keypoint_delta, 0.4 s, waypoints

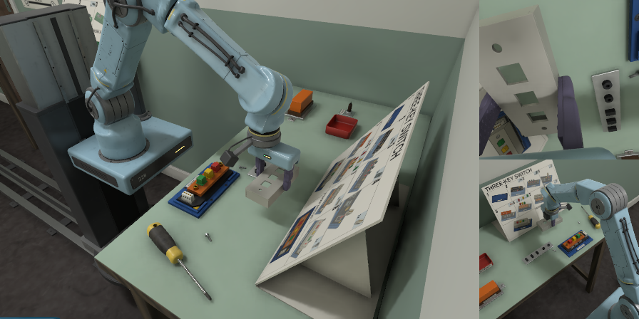R 42 436 523, 0 100 0, -79 0 62, 57. Camera 513, -1 61 80, 100 2 0

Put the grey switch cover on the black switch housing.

R403477538497500507501500493
